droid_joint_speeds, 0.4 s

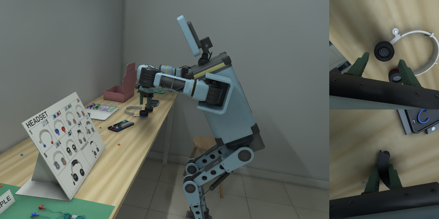R joints 108 61 -80 63 85 -85 16, 565 -553 22, 1 1 -100, 26 96 1, 21. L joints 128 3 -98 85 -83 83 129, 484 -57 88, 0 0 -100, 74 -67 0, 70. Torso joints 345. Base. Camera 125 1550 586, 13 -94 -30, -98 -17 10

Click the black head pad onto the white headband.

[0.17, 0.11, 0.08, 0.33, -0.01, -0.27, -0.08, 1.00, 0.03, 0.40, -0.03, 0.38, -0.03, -0.03, -0.02, 0.37, 0.001, 0.000, 0.000, 0.000]
